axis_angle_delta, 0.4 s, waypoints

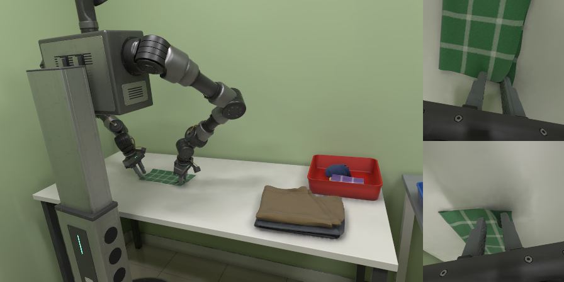R 361 -96 26, 24 34 -91, -97 0 -26, 24. L 351 166 25, 25 -18 -95, -97 0 -26, 24. Base. Camera -716 -918 636, 82 49 -30, 49 -87 -8

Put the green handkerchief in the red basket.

right position: -3.0 0.0 0.5
left position: -3.0 -0.1 0.5; rotation: 0.17 0.98 0.04 0.2
base: 0.0 0.0 0.0
